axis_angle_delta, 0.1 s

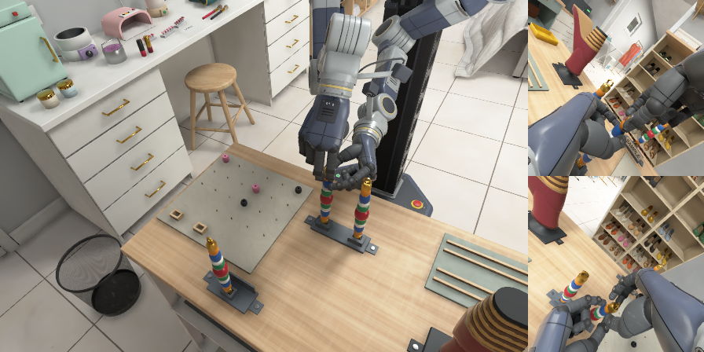R 558 48 192, 0 -1 -100, 99 15 0, 22, tips 15 28 124, 23 66 125, 6 66 126, -10 40 66, -21 39 60. L 556 48 155, 85 -50 -17, -51 -86 0, 5, tips 15 -34 124, 15 -63 125, 7 -45 63, -10 -43 56, -22 -42 51. Base. Camera 992 237 652, -55 -45 -71, -55 83 -9

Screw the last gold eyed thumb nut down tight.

right position: 0.1 -0.1 0.0; rotation: 0.02 0.01 1.00 24.0; gripper: 2.3; thumb: 0.0 0.0 0.0; index: 0.0 0.1 0.0; middle: 0.0 0.0 0.0; ring: 0.0 0.0 0.0; little: 0.0 0.1 -0.1
left position: 0.0 0.0 0.0; gripper: 0.0; thumb: 0.1 -1.4 -0.5; index: 0.2 1.3 -0.4; ring: 0.0 0.1 0.0; little: 0.0 0.0 0.0
base: 0.0 0.0 0.0
